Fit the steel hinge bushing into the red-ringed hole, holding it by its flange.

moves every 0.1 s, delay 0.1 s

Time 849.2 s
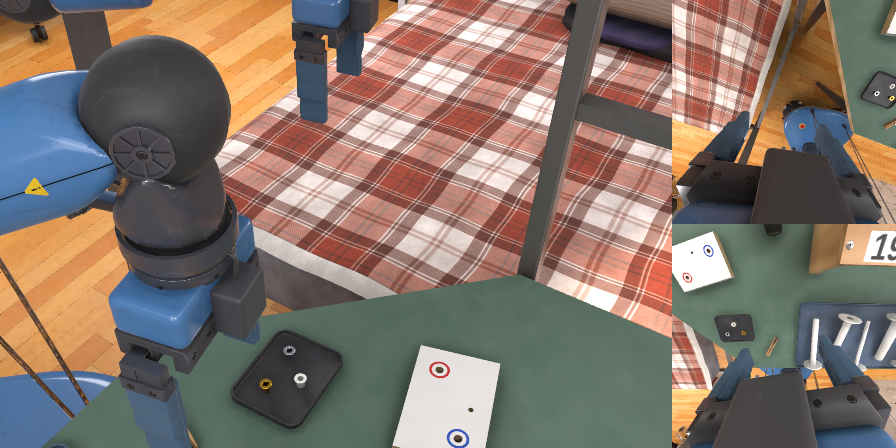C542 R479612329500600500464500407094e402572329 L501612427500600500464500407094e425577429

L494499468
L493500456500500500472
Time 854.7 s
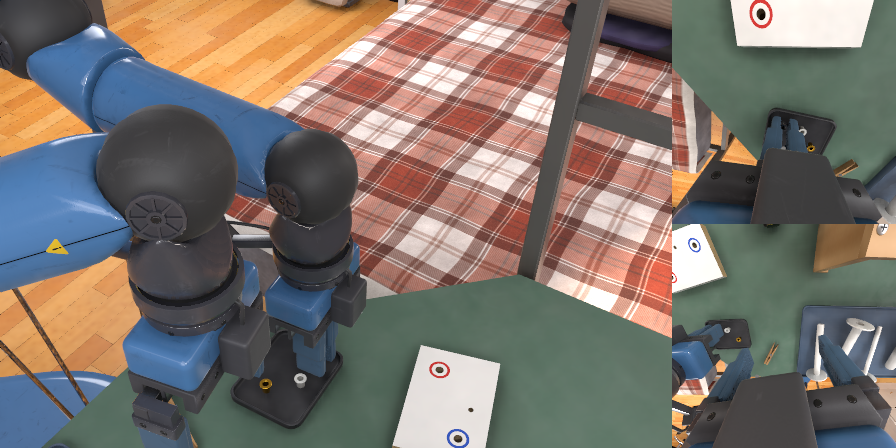C542 R480622329500600500464500407094e402582329 L497651366500600500455500411011e432583411

L503480499
L516478498
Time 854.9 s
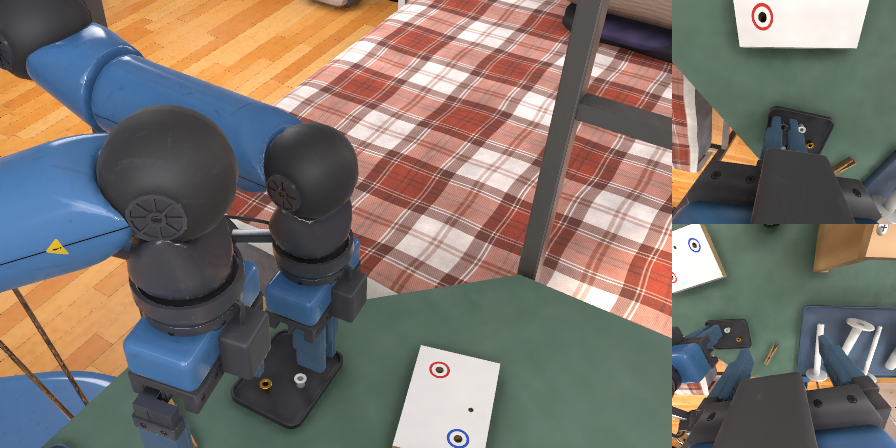C542 R480622329500600500464500407094e402582329 L497648365500600500455500411011e432583411

L532481496
L543488495
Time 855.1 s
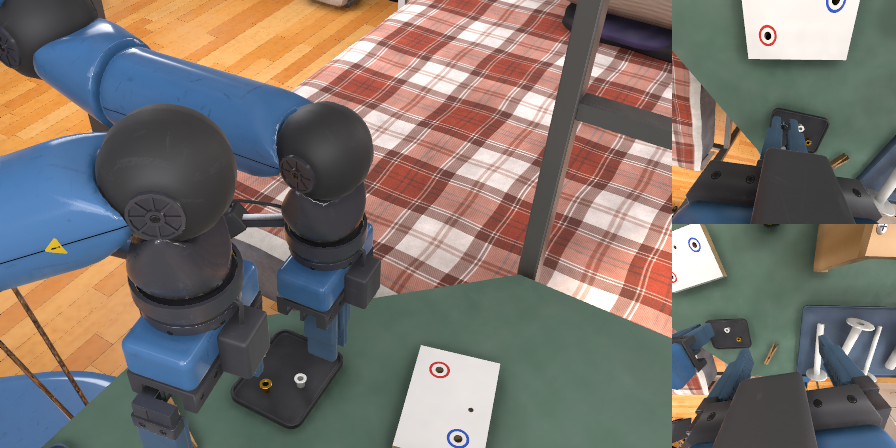C542 R479622329500600500464500407094e402582329 L502643365500600500455500411011e434582410

L548496494
R500500500 L548501494
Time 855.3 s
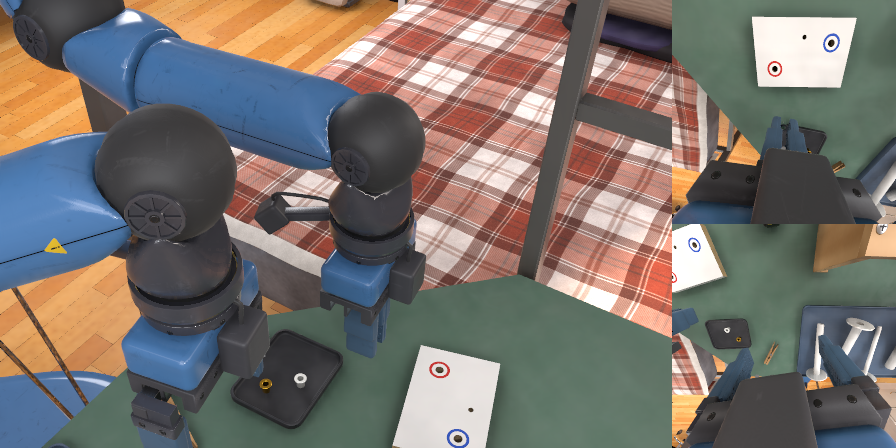C542 R479622329500600500464500407094e402582329 L512641364500600500455500411011e442578406

L541504495
L526508497
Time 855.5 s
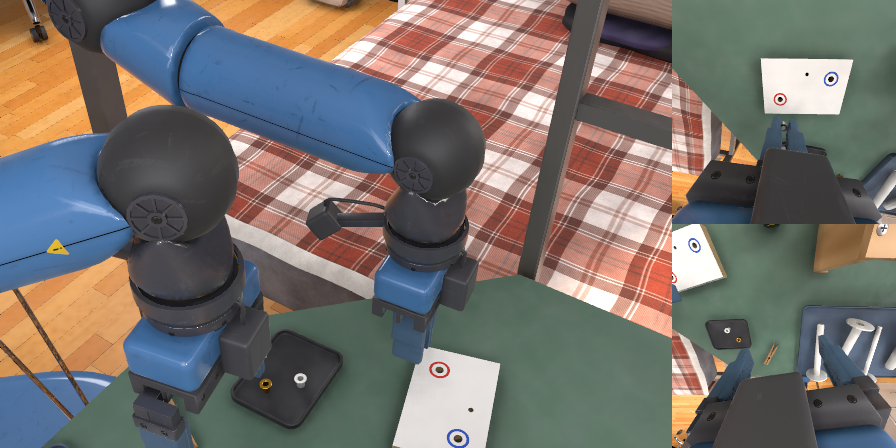C542 R480622329500600500464500407094e402582329 L523642362499600500455500411011e452571402

L512511498
L503508500
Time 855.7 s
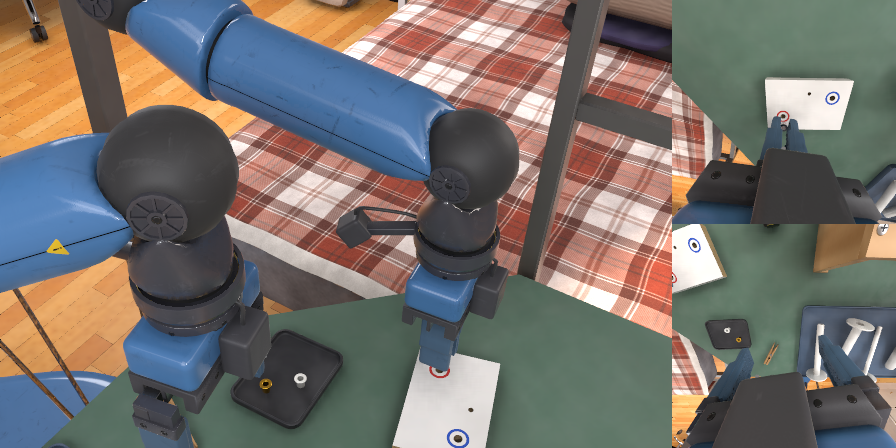C542 R480622329500600500464500407094e402582329 L527644362499600500455500411011e459565399

hold
L500500500
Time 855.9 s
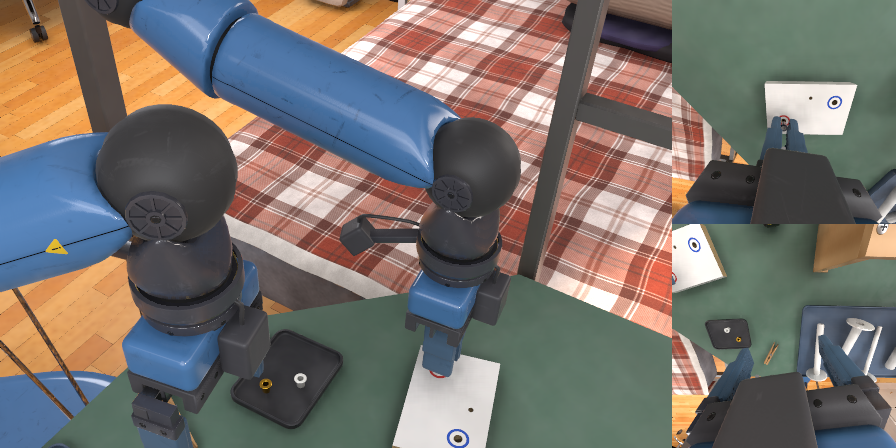C542 R479622329500600500464500407094e402582329 L528645362500600500455500411011e461563399

hold
hold
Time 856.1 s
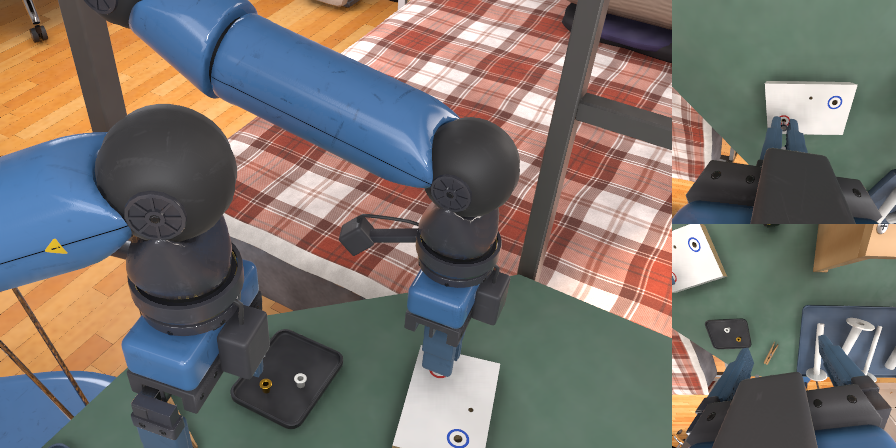C542 R479622329500600500464500407094e402582329 L528645362500600500455500411011e461563399

hold
hold
L500501500
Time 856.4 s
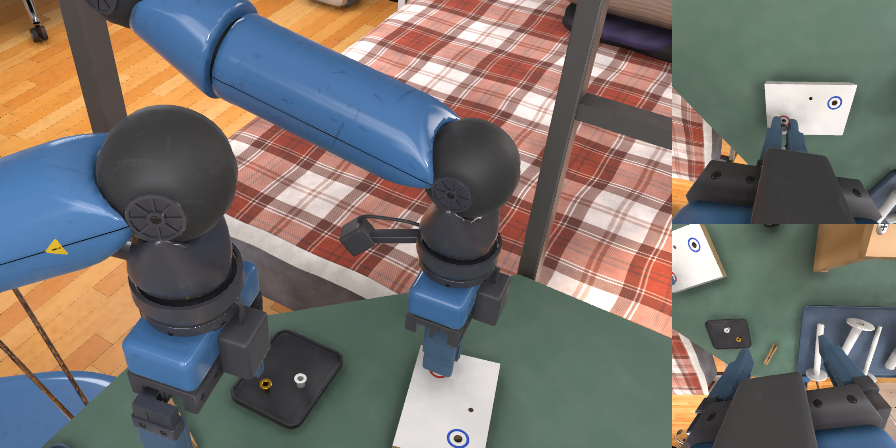C542 R479622329500600500464500407094e402582329 L528645362500600500455500411011e461563399

L500503500
L500503500
